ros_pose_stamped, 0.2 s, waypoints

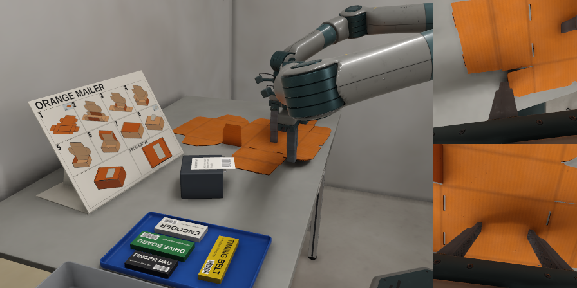R 652 -26 795, 0 0 -100, 6 -100 0, 110. L 522 197 814, 1 -13 -99, 6 -99 13, 0. Base. Camera 152 1242 1292, 48 -79 -37, -86 -52 -1
right_pose: {position: {x: 0.6524, y: -0.0255, z: 0.7948}, orientation: {x: 1.000, y: 0.031, z: 0.001, w: 0.000}}
right_gripper: {position: 0.1098}
left_pose: {position: {x: 0.5221, y: 0.1973, z: 0.8143}, orientation: {x: 0.997, y: 0.032, z: 0.002, w: 0.067}}
left_gripper: {position: 0.0000}
base: {forward: 0.0000, left: 0.0000, turn_left: 0.000}

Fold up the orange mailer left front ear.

right_pose: {position: {x: 0.6513, y: -0.0257, z: 0.7832}, orientation: {x: 0.999, y: 0.032, z: -0.001, w: 0.001}}
right_gripper: {position: 0.1100}
left_pose: {position: {x: 0.5237, y: 0.1862, z: 0.8316}, orientation: {x: 0.986, y: 0.031, z: 0.005, w: 0.163}}
base: {forward: 0.0000, left: -0.0001, turn_left: -0.001}
